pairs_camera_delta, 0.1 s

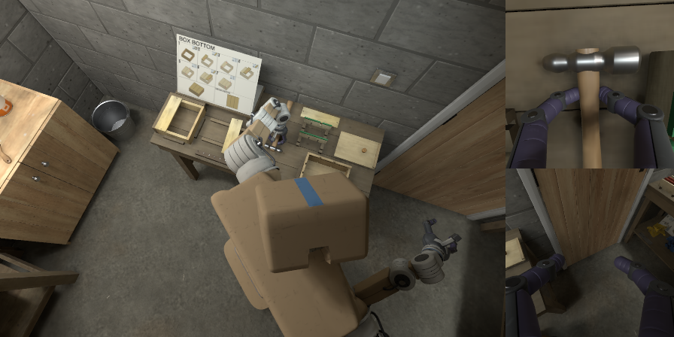R 655 215 989, 65 -31 70, 62 74 -25, 59, tips 0 -38 146, 0 38 147. L 118 -139 1485, -5 46 89, -94 -33 12, 17, tips 0 17 145, 0 -17 146. Base. Camera 1385, -1 -31 -95

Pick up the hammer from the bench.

R: position x=+0 y=+0 z=+0 rotation rx=+0.1 ry=+0.0 rz=+0.0 grip=-1 thumb thumb_x=+0 thumb_y=+0 thumb_z=+0 index index_x=+0 index_y=+0 index_z=+0 | L: position x=+0 y=-8 z=-20 rotation rx=-0.1 ry=+0.0 rz=+0.0 grip=-15 thumb thumb_x=+0 thumb_y=-27 thumb_z=-14 index index_x=+0 index_y=+39 index_z=-23 | base forward=+0 left=+0 turn_left=+0.0
